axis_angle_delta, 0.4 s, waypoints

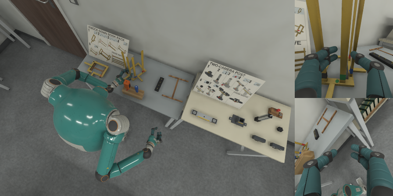R 120 -468 75, 81 -6 -58, -46 -69 -56, 34, tips 0 -26 145, 12 25 146, -12 25 146. L 492 -33 115, 93 -38 0, -38 -93 0, 32, tips 0 25 145, 12 -24 146, -12 -23 147. Base. Camera -49 -442 1295, 31 13 -94, 41 -91 1

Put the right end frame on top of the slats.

right position: 0.0 0.0 0.0; rotation: 0.02 1.00 0.01 0.1; gripper: 3.4; thumb: 0.0 0.0 0.0; index: 0.0 0.0 0.0; middle: 0.0 -0.1 0.0
left position: -0.9 0.4 0.0; gripper: 3.4; thumb: 0.0 0.1 0.0; index: 0.0 0.0 0.0; middle: 0.0 -0.1 0.0
base: 0.0 0.0 0.0
